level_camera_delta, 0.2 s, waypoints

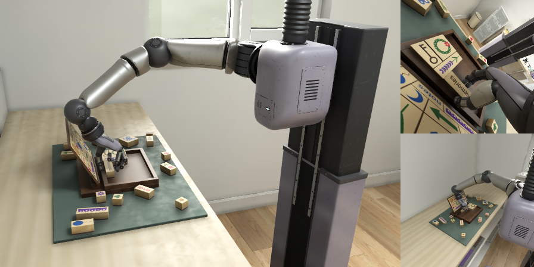R -255 533 1047, -10 99 -4, 94 10 32, 32, tips 13 17 105, 20 61 105, 6 62 106, -8 35 50. Base. Camera 580, 1 37 93, 100 -3 0

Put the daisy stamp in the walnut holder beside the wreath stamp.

R500500499500499500501t500500500i500501500m500500500r500499505 B500500500
